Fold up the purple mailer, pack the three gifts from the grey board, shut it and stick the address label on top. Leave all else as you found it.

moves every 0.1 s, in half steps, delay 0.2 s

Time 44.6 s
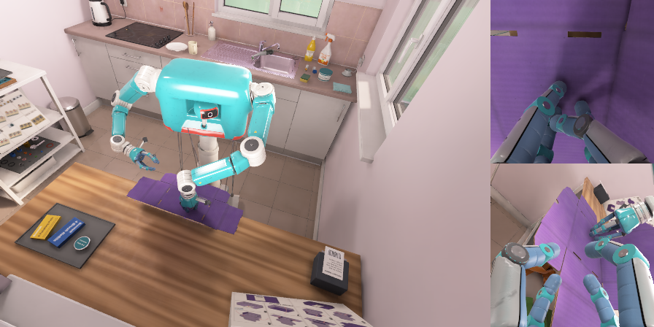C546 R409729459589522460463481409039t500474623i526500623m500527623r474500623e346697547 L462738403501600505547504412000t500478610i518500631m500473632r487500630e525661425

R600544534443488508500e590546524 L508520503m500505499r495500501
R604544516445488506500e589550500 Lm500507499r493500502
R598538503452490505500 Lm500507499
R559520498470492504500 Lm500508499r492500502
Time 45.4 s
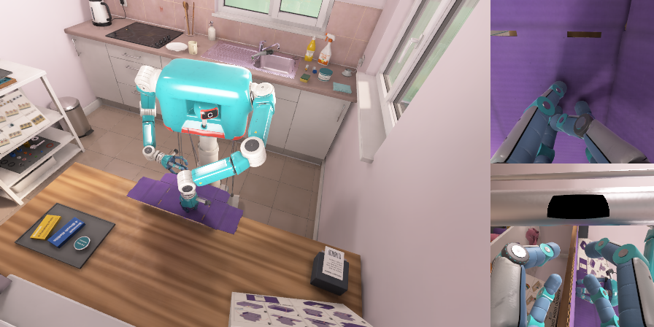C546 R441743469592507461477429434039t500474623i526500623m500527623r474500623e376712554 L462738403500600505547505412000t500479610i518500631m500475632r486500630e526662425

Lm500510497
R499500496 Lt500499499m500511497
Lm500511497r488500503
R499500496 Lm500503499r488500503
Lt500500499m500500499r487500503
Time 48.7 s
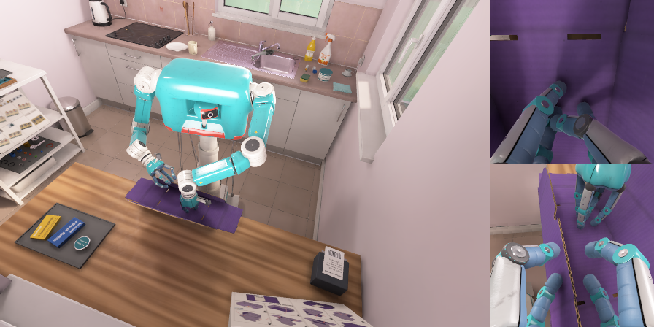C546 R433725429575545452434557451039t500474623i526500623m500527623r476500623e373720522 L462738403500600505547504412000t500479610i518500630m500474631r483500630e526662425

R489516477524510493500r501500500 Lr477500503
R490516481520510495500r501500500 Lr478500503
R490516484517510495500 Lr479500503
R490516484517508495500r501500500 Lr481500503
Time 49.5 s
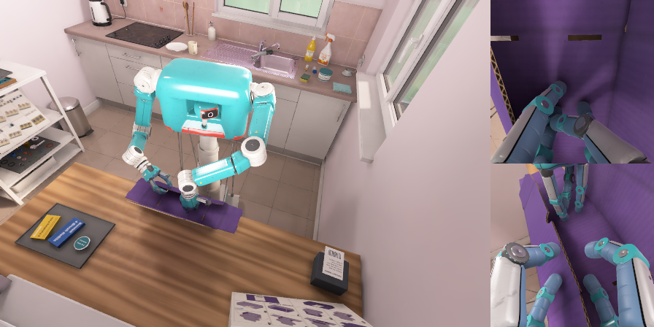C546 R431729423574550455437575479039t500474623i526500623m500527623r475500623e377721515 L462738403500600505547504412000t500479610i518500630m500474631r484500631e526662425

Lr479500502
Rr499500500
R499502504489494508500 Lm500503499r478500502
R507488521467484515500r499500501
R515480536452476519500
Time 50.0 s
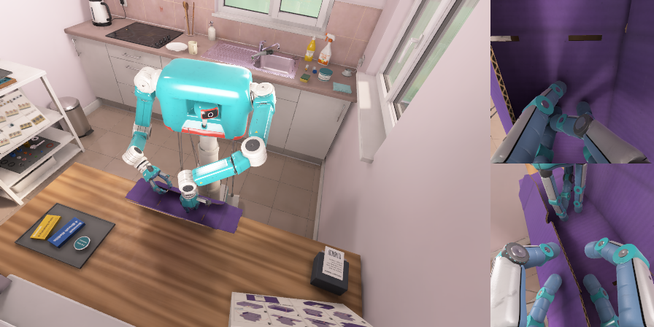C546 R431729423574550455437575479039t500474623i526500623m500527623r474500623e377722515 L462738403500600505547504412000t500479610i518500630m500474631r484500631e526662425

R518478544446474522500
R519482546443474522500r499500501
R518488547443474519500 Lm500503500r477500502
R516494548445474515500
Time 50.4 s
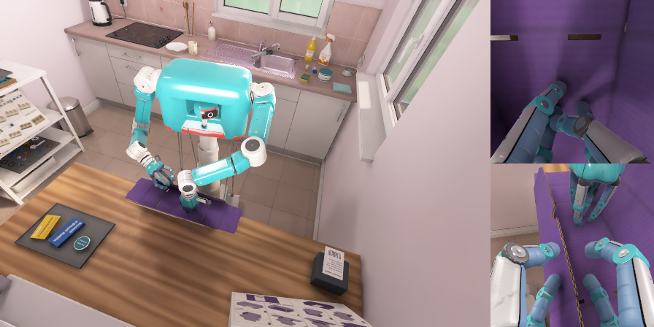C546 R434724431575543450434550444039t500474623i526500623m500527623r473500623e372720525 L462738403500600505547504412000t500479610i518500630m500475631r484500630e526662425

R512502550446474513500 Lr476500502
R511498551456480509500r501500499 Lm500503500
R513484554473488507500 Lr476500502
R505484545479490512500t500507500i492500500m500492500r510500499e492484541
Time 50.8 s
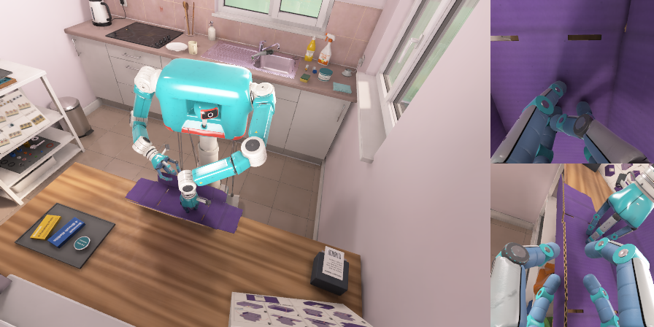C546 R437723441579533448441517421039t500474623i526500623m500527623r473500624e367716534 L462738403500600505547504412000t500479610i518500630m500474631r484500631e526661424

R490498530476490526500t500511500i488500500m500488500r512500500e483482525 Lm500503499r475500502
R477510519470490538500t500511500i488500500m500488500r512500500e471478517 Lr475500502
R474512517468488539500t500502499i496500498m500496498r504500498e471478514
R474512517468488539500t500506497i489500495m500489495r511500495 Lm500503499
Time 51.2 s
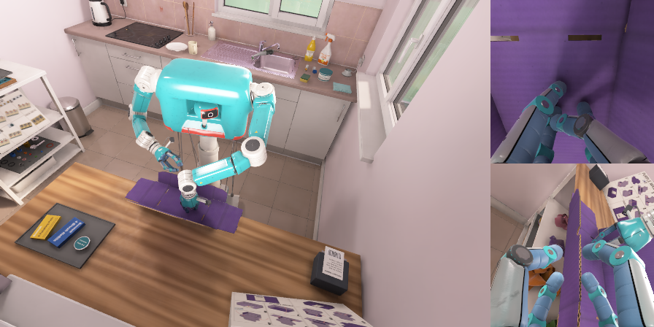C546 R438721451579532448448492415028t500480623i521500623m500521623r480500623e363712543 L462738403500600505547504412000t500479610i518500630m500474632r483500631e526661425

R474510517467488541500t500501500i498500499m500498499r502500499 Lm500503500
R476512518467488541500t500505499i492500498m500492498r507500498 Lr474500502
R476512518467490541500t500508496i489500494m500488494r511500494
R474512517468490542500t500511494i485500491m500485491r515500491
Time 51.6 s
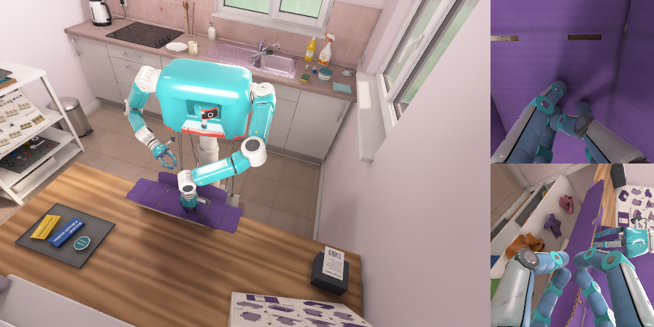C546 R432724456572542445463457418011t500487621i511500621m500511621r489500621e357707547 L462738403500600505547504412000t500479610i518500630m500474631r483500630e526661424

R476510515468488542500t500497502i504500502m500504502r496500502 Lm500503499
R481508512474490531500t500496503i503500503m500502502r497500503
R491504506488496514500t500497502r497500502 Lr474500502
Ri502500501m500501501r498500501
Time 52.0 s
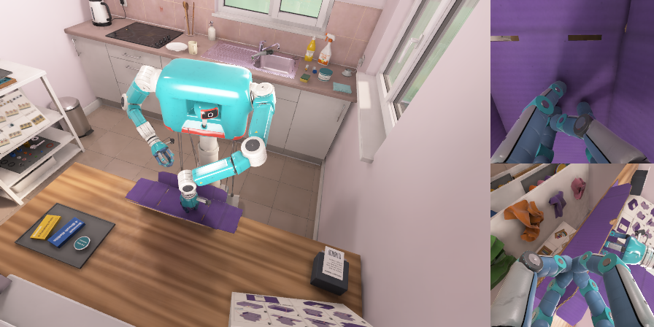C546 R427727460562550439488429431003t500491620i507500619m500508620r493500619e354702553 L462738403500600505547504412000t500479610i518500630m500474631r483500630e526661424

Rt500505498i493500497m500493497r507500497 Lm500503500r473500501
Rt500501500i499500500m500500501r500500501
Rt500504498i494500497m500495497r505500497
Rt500497502i505500502m500505502r495500502 Lm500503500r472500501
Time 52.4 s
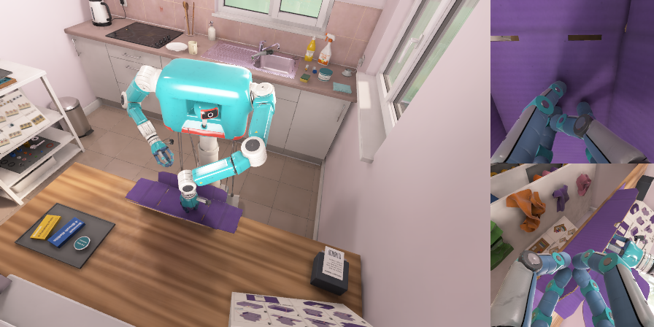C546 R426728461560550437494425434006t500489621i509500621m500509621r491500621e354700554 L462738403500600505547504412000t500479610i518500630m500474631r483500631e526661424

R499500496 Lr471500501
Rm500504502 Lm500503499
Lm500502499
Lm500503499
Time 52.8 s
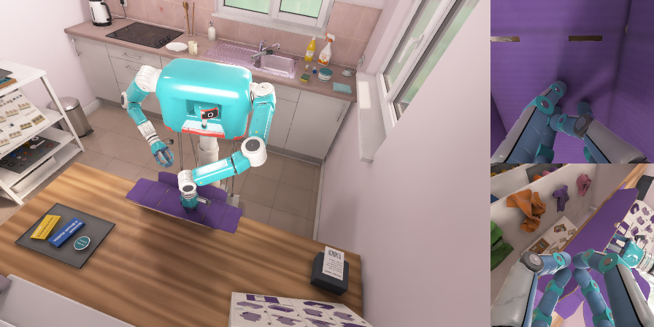C546 R426728461560550437494425434010t500488623i511500622m500512623r489500622e354700554 L463738403500600505547504412000t500479610i518500630m500473632r483500631e526661424

Lm500504499
R497502494 Lm500503500
R495514480501500501500 L503524503m500503500r472500501
R489526466501500504500 L503522503r473500501
R488532459 Lr475500501
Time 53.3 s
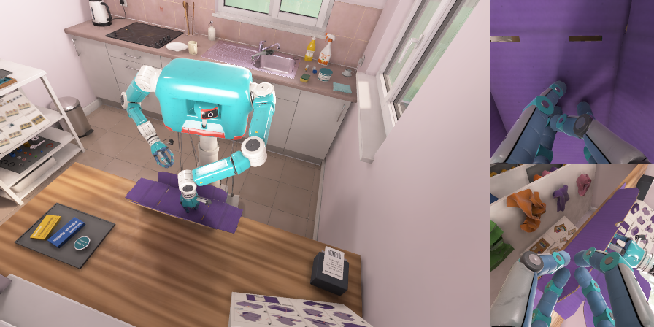C546 R425728460560550438494425434012t500487623i512500623m500512623r487500623e354701554 L463738403500600505547504412000t500479610i518500630m500474631r483500631e526661424

R488530459500498503500 Lr476500500
R484524460501498504500 Lm500503499r477500500
R479518461503496503500 Lr478500500
R474506459504494499500
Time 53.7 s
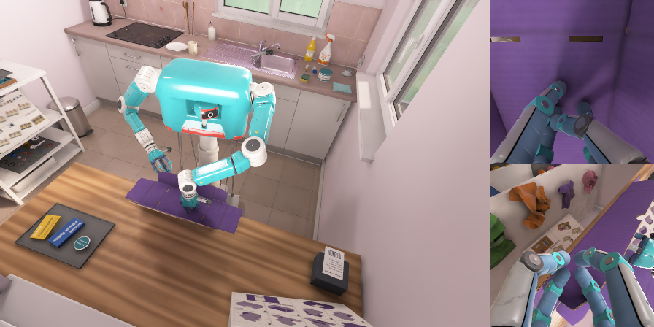C546 R423735452559552438497425434012t500487623i512500623m500512623r487500623e352704546 L463738403500600505547504412000t500479610i518500630m500474631r482500631e526661424

R474496456506490494500 Lr475500501
R478490452507486493500 Li499500500m500504500r482500502
R485490447510486493500 Lm500505500r484500503
R497490448510486493500m500502501 Lm500506500
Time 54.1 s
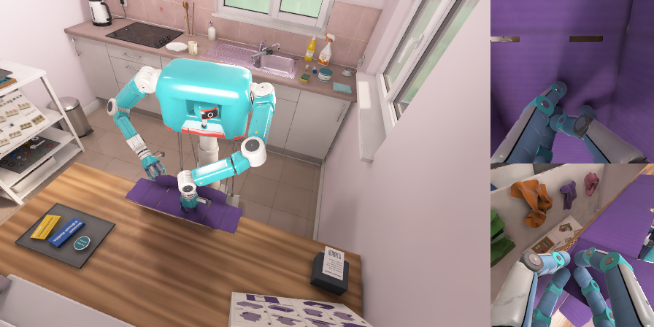C546 R418736443564553444500427431011t500487623i512500623m500511623r487500623e344701534 L463738403501600506547505412000t500479610i517500630m500474631r478500628e526662425

R506490449510484496500 Li501500500m500506499r486500503
R516490451511484500500m500503501 Lr487500503
R528492457513484504500
R539494465517484512500 Lm500508498r488500504
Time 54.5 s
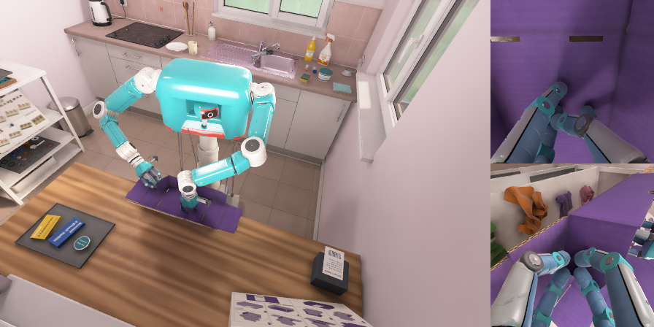C546 R418734432571554456506433426011t500487623i512500623m500512623r487500623e337695515 L463738403501600506547505412000t500479611i517500630m500475631r477500629e526662425

R544496474518488519500 Lt500499499i499500500
R548496484517490520500m500501500 Li500500501m500504499r487500503
R550498494514492520500i501500501m500499500 Lm500501499r485500502
R547500502511494520500 Lm500500499r486500502
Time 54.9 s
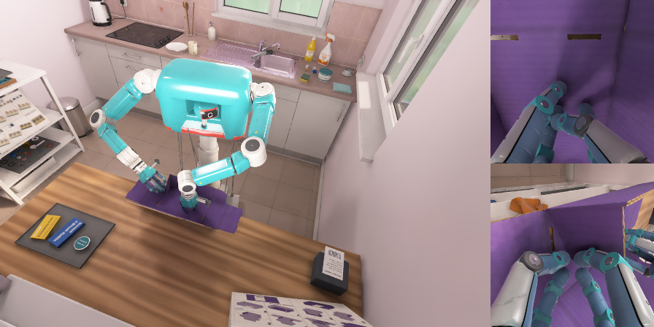C546 R427734426570566471520443420013t500487623i512500622m500514623r487500623e341696497 L462738403500600505547504412000t500480611i518500630m500476631r481500631e526661424

R535500505508496517500 Lt500500499
R494494491504498504500 Li501500500r487500502
R454488475502498490500i501500501 Lt500500499i499500499m500502500
R430490479500496486500 Lt500499500i501500500r486500502
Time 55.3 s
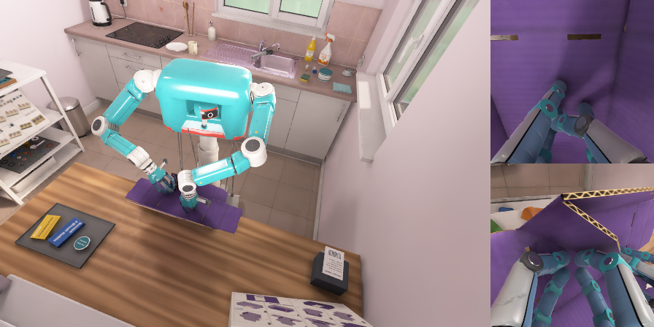C546 R435734426562576479530453417012t500487623i512500623m500513623r487500623e347697485 L462738403500600505547504412000t500479610i518500631m500475630r481500631e526661424

R424494490499496487500 Lt500499500i500500499r487500502
R424496499499498487500i500500499 Li501500500
R425498503502498487500 Li499500500
R422500497502496487500 Lt500499499i500500501r486500502
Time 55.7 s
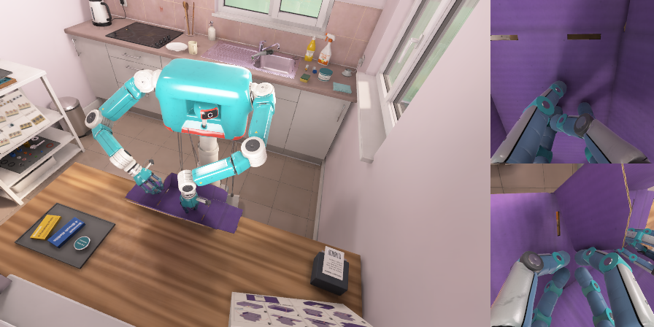C546 R418732423570569480527449418012t500487623i513500624m500513623r487500623e338691492 L462738403500600505547504412000t500479610i518500630m500475631r481500631e526661424

R425500486502494487500 Lr487500502
R434502469502494490500 Lm500503500
R444502454502494493500 Li501500500
R459504440501496496500 Li502500500
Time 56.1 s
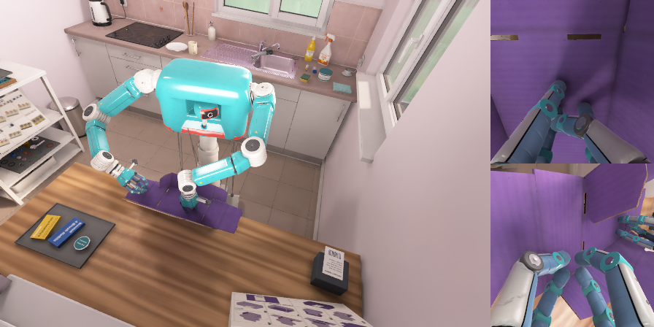C546 R404732421576563483525448418012t500487623i513500623m500513623r487500623e335688496 L462738403500600505547504412000t500479610i519500631m500475631r481500631e526661424

R470506432503498500500 Lm500503500
R487508426 Li502500500
R501508429
R505504456500500500500 Lm500503499r487500501
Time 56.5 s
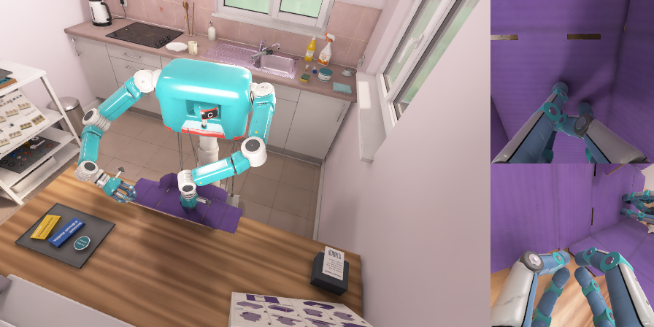C546 R395733408578562486526449418012t500487623i513500623m500513623r487500623e339689487 L462738403500600505547504412000t500479610i516500630m500474631r481500631e526661424

R502500484 Li503500501r485500501
Lr487500501
Li504500501r485500502
Li504500501m500503500r488500502
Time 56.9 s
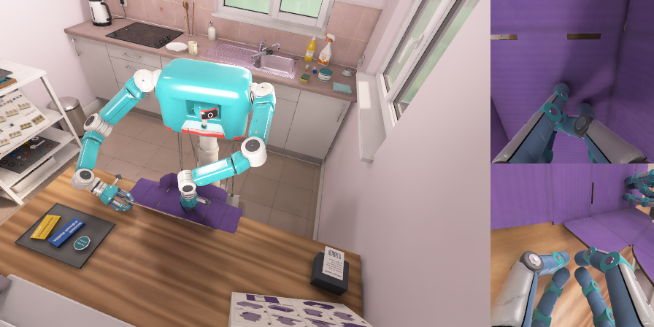C546 R396735401578561487526449418012t500487623i513500623m500513623r487500623e345689478 L462738403500600505547504412000t500479610i515500630m500475631r481500630e526661424

hold
Lr489500503
Lm500503500
Li501500500r489500502
Lm500503499
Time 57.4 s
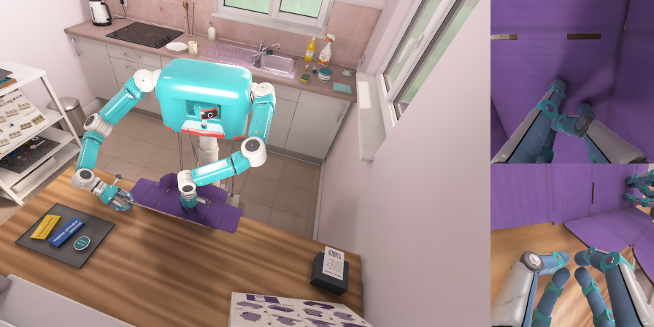C546 R396735401578562486526449418012t500487623i513500623m500513623r487500623e345689478 L462738403500600505547504412000t500479610i520500631m500474631r481500630e526661424

Lm500503499r489500501
hold
R510502499 Li502500500
R533508496 Lm500503500r487500501
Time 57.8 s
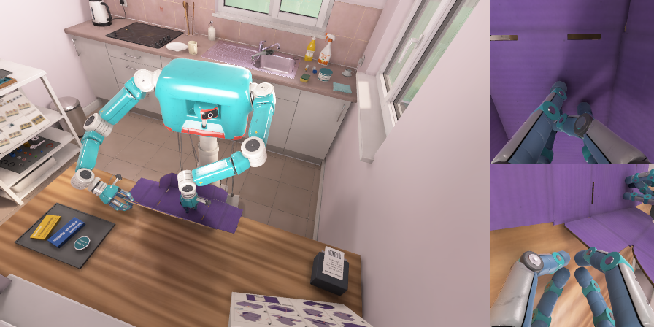C546 R396735401578562486526449418012t500487623i513500623m500513623r487500623e345689478 L462738403500600505547504412000t500479610i517500631m500474631r482500631e526661424

R545510501 Li502500500
R545506509
R542504523499502501500i507500504
R535498539i512500507 Li504500501m500504499
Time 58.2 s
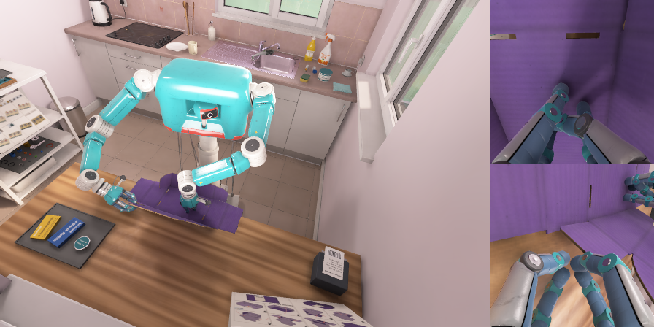C546 R402736401578562486526449418012t500487623i503500618m500513623r487500623e346691479 L463738403501600505547504412000t500479610i514500630m500474631r485500630e526661424

R533496546496504501500i515500508 Li504500501m500506499r484500501
R536494543496506501500i512500505 Li504500501r484500501
R539492537496508504500i508500503 Li503500500m500507499r483500501
R543492528497506506500 Li503500500m500508499r483500501
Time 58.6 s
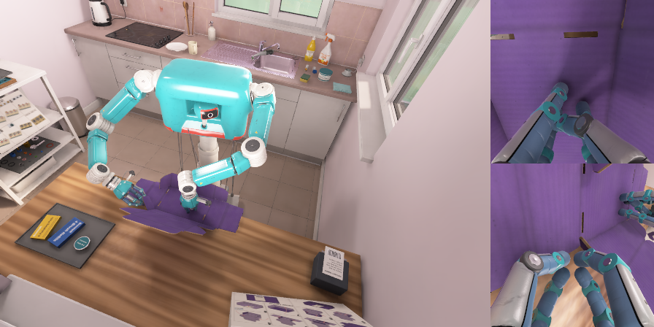C546 R408735409577562482524447419012t500487623i513500624m500513623r487500623e343692485 L463738402500600505547504412000t500479610i516500631m500474631r485500630e526661424

R548492515498504507500i503500501e497494494 Lt500499499r482500500
R551494504500504511500i502500500e506492477 Li503500501m500509498
R551496492501504516500i501500500 Lm500504499r482500500
R550498482500506517500i500500499 Lm500502499r478500501
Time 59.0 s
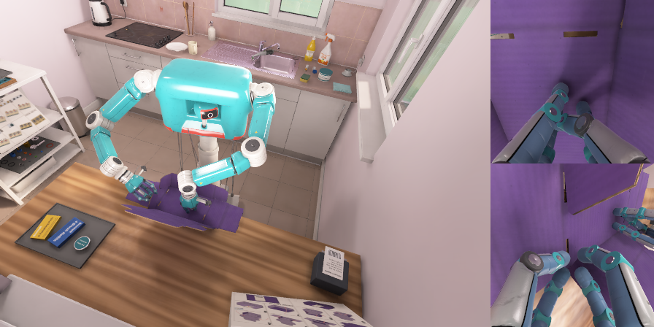C546 R418733414573565478524446419012t500487623i517500625m500513623r487500623e341692488 L462738402500600505547504412000t500480611i515500630m500475632r484500630e526661424

R543498475500504517500i499500500 Li503500500m500502499r487500502
R536500471503504517500i497500499 Lt500499499i505500501m500504499
R514498492i496500499 Li505500501m500505499r490500503
R487492532501498496500 Li503500500m500506499r491500503
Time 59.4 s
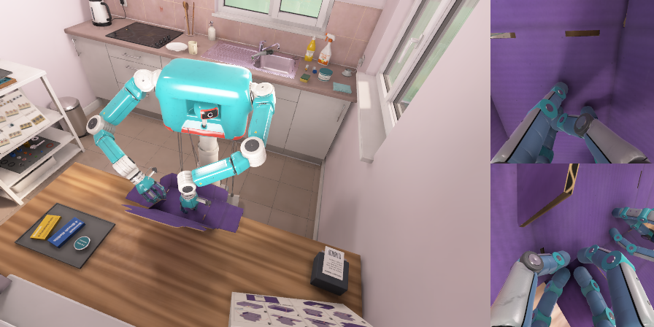C546 R428733410563573476527450418011t500487623i516500625m500511623r487500623e346692479 L462738403501600506547505412000t500479610i516500630m500476631r477500628e526662425

R457486556499496487500i498500499m500502500 Li501500500m500507499r491500503
R441484551496498484500 Li503500500m500502499r491500503
R434482541496498484500m500501500 Li502500500m500501499r491500503
R432482536497498486500 Lt500500499m500500499r491500503
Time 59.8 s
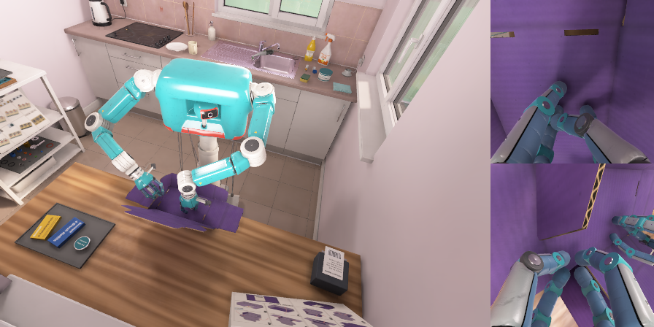C546 R423731417566571476526449418012t500487623i513500623m500512623r487500623e343691483 L462738403501600505547504412000t500480611i518500630m500476631r479500629e526661425

R444484551494506491500t500491500i509500500m500508500r491500500 Lt500500499i501500500r491500503
R465488584487518501500t500483500i517500500m500517500r483500500 Li499500500m500501500r491500503
R479492604483524505500t500479500i524500500m500524500r476500500 Lt500499500r491500503
R484496607482526501500t500475500i527500500m500527500r473500500 Lr491500502
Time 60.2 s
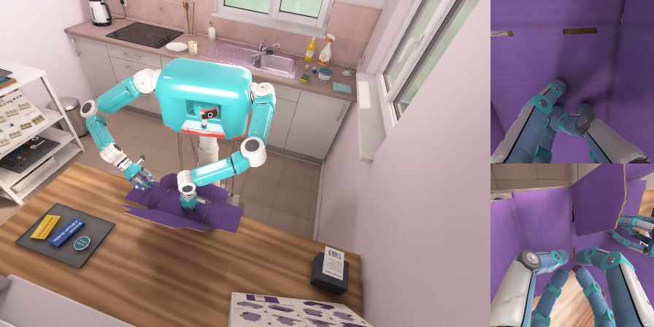C546 R410728428570565471519443420021t500482623i516500623m500517623r483500623e333685500 L462738403500600505547504412000t500479610i519500630m500475630r481500630e526661425

R480512597485524493500t500478500i524500500m500523500r477500500 Lm500502500
R472542586488520484500m500515500r485500500 Lr492500501
R472554563488514481500 Lr491500501
R481540532493508484500 Lt500499499r497500501
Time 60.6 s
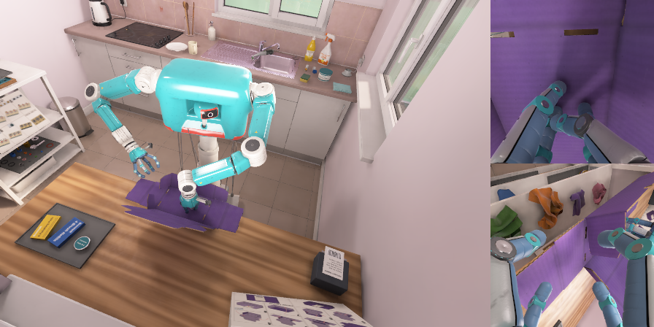C546 R405729450564559450504433426078t500454624i545500624m500545623r455500623e327678527 L462738403500600505547504412000t500479610i518500630m500475631r481500631e526661425

R489526508497506491500i501500500 Lr491500501
R492524500499504493500 Lr496500500
R487522504499504493500e479458415 Lr491500501
R477520502499506496500e488472447 Lr491500501
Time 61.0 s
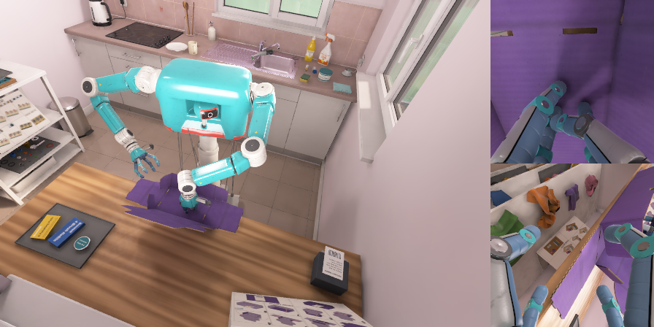C546 R402739457566549443491430429086t500450623i550500623m500550623r450500623e323668526 L462738403500600505547504412000t500479610i518500630m500475631r481500631e526661424

R484520507500504494500 Lr492500501
R490522507499502493500 Lm500503500
R491522506499502493500 Lr495500501
R489526505499504490500 Lr494500501
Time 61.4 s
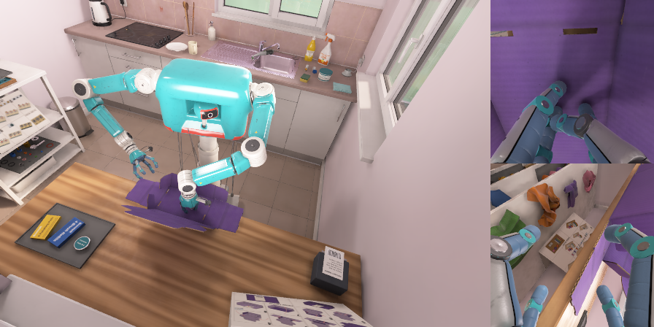C546 R398743458566546441486430430086t500450623i550500623m500550623r450500623e322665518 L462738403500600505547504412000t500479610i518500630m500475631r480500630e526661424

R483536508499504484500 Lm500503500
R480544511499502482500 Lr494500502
R479548512499502482500 Lr494500502
R483540511500504483500 Lm500503499
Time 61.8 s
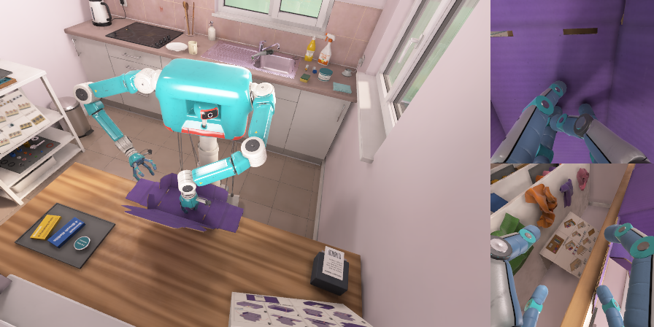C546 R395750460569538439478430432087t500450623i550500623m500550623r450500623e323669515 L462738403500600505547504412000t500479610i518500630m500474631r480500630e526661424

R491520506499502490500 Lr494500502
R499504501500500497500
hold
hold
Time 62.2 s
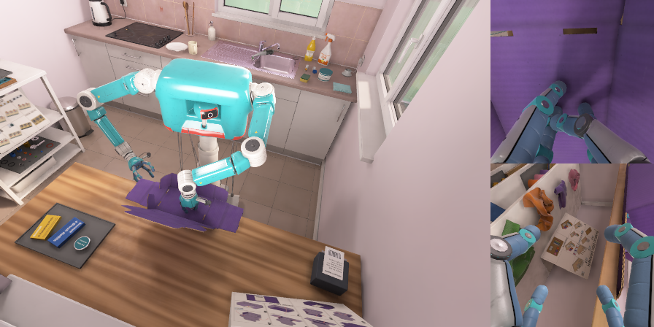C546 R392757462572531438470433432087t500450623i550500623m500550623r450500623e325676513 L462738403500600505547504412000t500479610i518500630m500475631r481500631e526661424

R512498478 Lm500503500r492500501
R523498458500498500500 L508524506
R526498452500496500500
R523492458 Lr494500501
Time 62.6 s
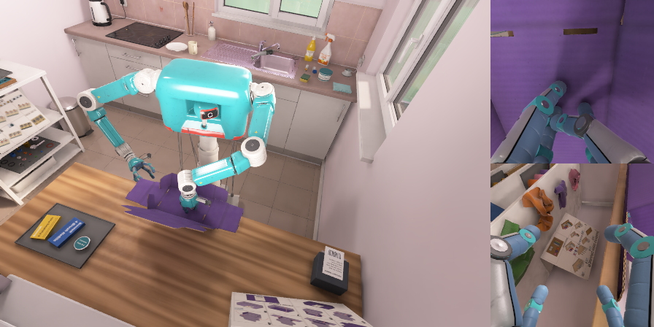C546 R394757459572531438470433432087t500450623i550500623m500550623r450500623e326676512 L462738403500600505547504412000t500479610i518500630m500474631r481500631e526661424

R515472475503500503500 Lm500503499
R504454490504502504500 Lr495500501
R500446497504502504500 L508524506
R503444497506502506500
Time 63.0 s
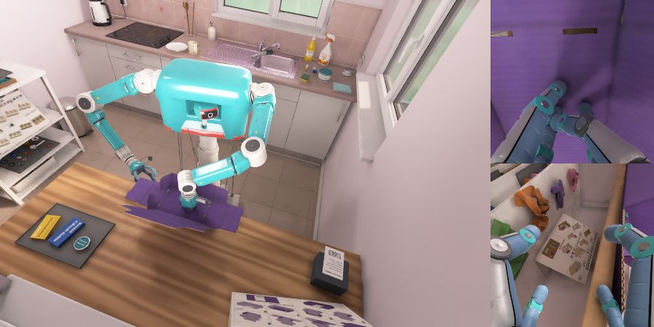C546 R398753452573533439472433431086t500450623i550500623m500550623r450500623e326677508 L462738403500600505547504412000t500479610i518500630m500475631r481500631e526661424

R506444497506500509500
R510446496506500509500e487458510 Lm500503500r495500501
R514446495508500509500m500501500e490464513
R517448492510498510500e493474521
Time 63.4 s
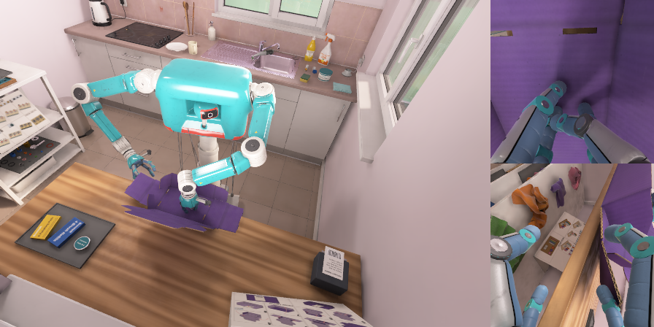C546 R399740451569540440475435428086t500450623i550500623m500549623r450500623e322665512 L462738403500600505547504412000t500479610i518500630m500475631r481500631e526661424

R514458492508496511500e497486520 Lt500498499m500503500r495500501
R516462493508492509500m500502500e497482500
R518464493507492507500e496464465 Lm500503499r496500501
R516470490506494509500e497446436 L508524506t500499499m500503499
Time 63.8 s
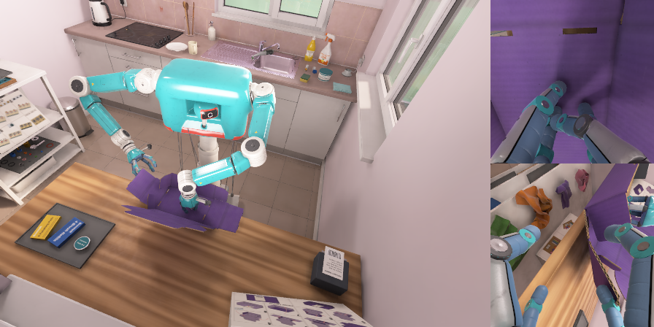C546 R402732450567548444481438424086t500450623i550500623m500549623r450500623e321661516 L462738403500600505547504412000t500479610i518500630m500474632r482500631e526661424

R510472487507492510500m500502499 Lm500503499
R509474486508492511500 Lm500504499
R509474486508492511500 Lm500503500
R512472480508488511500 Lt500499499
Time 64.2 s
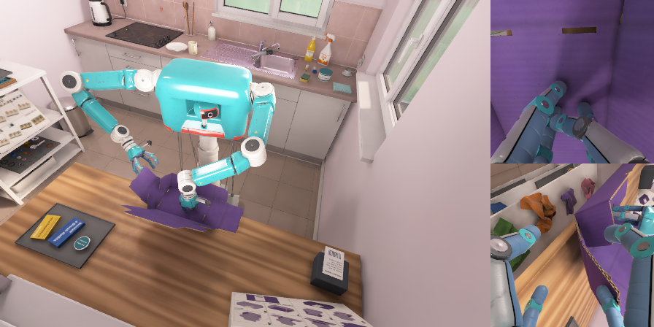C546 R405725449567556451490441420086t500450623i550500623m500550623r450500623e321651505 L462738402500600505547504412000t500478610i518500630m500474631r482500631e526661425

R513472471507482510500m500502500
R515472461507476510500
R515474452506476509500 Lm500503499
R516476448503476509500 Lr496500501
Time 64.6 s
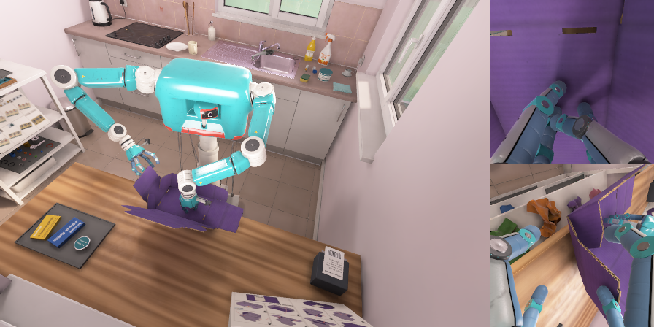C546 R407720444567564462505446416087t500450623i550500623m500550623r450500623e324638491 L462738403500600505547504412000t500479610i518500630m500473632r482500631e526661425

R518478449501478507500m500502501 Lt500500499
R519482448503480506500 Lt500499499
R521486449501480504500e526498458 Lm500503500
R523490447500484503500m500499500e522508462
